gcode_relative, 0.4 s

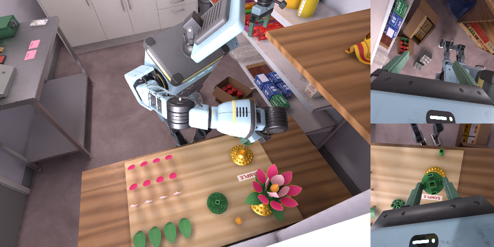R 544 -78 177, -34 5 -94, 16 99 -1, 51. L 213 362 341, 0 0 -100, 0 -100 0, 110. Base. Camera 737 -523 890, -49 34 -81, 65 76 -7

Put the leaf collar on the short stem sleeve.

T1 G91 G1 X0.1 Y-0.1 Z-6.0 A0.0 B0.0 C0.0 S48.7
